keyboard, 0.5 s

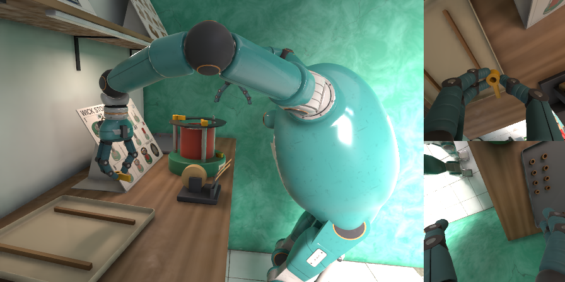R 107 129 1334, 1 100 0, -91 1 41, 126, tips 0 -86 139, 12 85 140, -12 84 140. L -245 266 691, -2 100 -1, 66 1 75, 13, tips 0 16 144, 12 -15 146, -12 -15 146. Base. Camera 386, 1 24 97, 100 -4 0

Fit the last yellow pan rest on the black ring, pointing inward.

L> d51 r43 w89 e21 x13
